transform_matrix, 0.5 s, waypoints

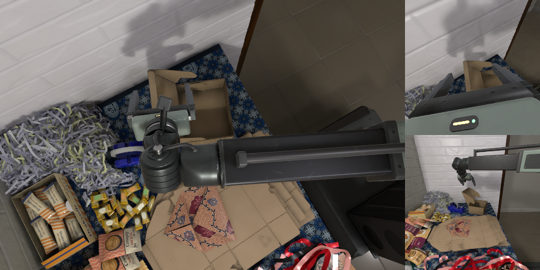R 557 622 262, 68 -28 -68, -38 -93 0, 110. Camera 316 651 988, 15 -9 -99, -50 -87 0
matrix: 0.632 -0.376 0.678 0.557 -0.255 -0.927 -0.276 0.622 0.732 0.001 -0.682 0.262; gripper: 0.110

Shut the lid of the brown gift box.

matrix: 0.621 -0.375 0.688 0.557 -0.250 -0.927 -0.280 0.623 0.743 0.001 -0.670 0.199
